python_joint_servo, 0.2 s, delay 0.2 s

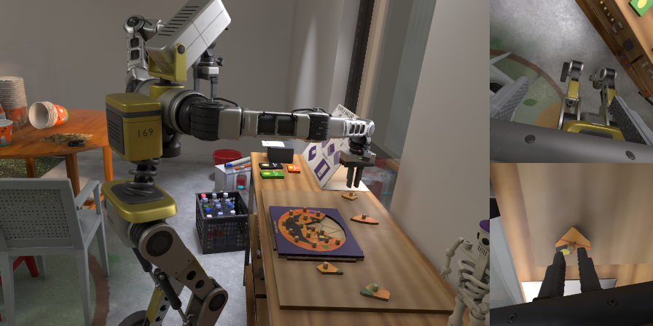R joints 87 29 -100 39 -83 81 125, 604 -321 67, 0 0 -100, -90 43 0, 18. L joints -16 136 48 125 -41 82 -122, 287 184 310, 0 0 -100, 0 -100 0, 110. Torso joints 379. Base. Camera -435 -988 549, 59 73 -34, 79 -61 6
right.servo_j([1.524, 0.503, -1.740, 0.677, -1.448, 1.420, 2.183])
right.gripper.move(0.018)
left.servo_j([-0.274, 2.365, 0.839, 2.188, -0.719, 1.434, -2.134])
left.gripper.move(0.110)
torso.move(0.379)
base.move(0.000, 0.000, 0.000)

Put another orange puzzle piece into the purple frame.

right.servo_j([1.489, 0.489, -1.740, 0.650, -1.450, 1.388, 2.170])
right.gripper.move(0.024)
left.servo_j([-0.274, 2.364, 0.839, 2.188, -0.718, 1.435, -2.133])
base.move(0.000, 0.000, 0.001)
